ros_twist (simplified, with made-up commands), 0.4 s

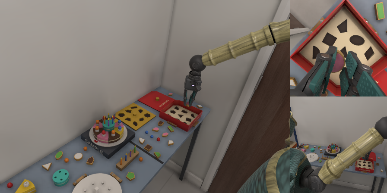R 592 -503 129, 0 1 -100, 84 54 0, 18. Base. Camera 224 387 714, 51 -67 -53, -75 -65 10

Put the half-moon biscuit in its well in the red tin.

twist: {linear: {x: -0.054, y: -0.125, z: -0.103}, angular: {x: 0.00, y: -0.01, z: 0.26}}
gripper: {position: 0.000}
cmd_vel: {linear: {x: 0.000, y: 0.000}, angular: {z: 0.000}}
